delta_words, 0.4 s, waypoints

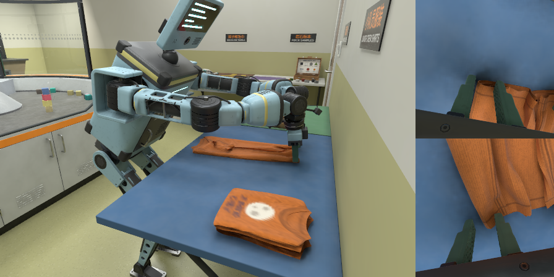R 331 406 892, 18 98 8, 25 -12 96, 29. L 386 411 1028, 8 98 -19, -28 -16 -95, 27. Base. Camera 439, 0 35 94, 100 0 0

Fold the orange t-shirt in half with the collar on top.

R down 11 away 1 tipaway 0 L down 6 tipaway 0 B500500500
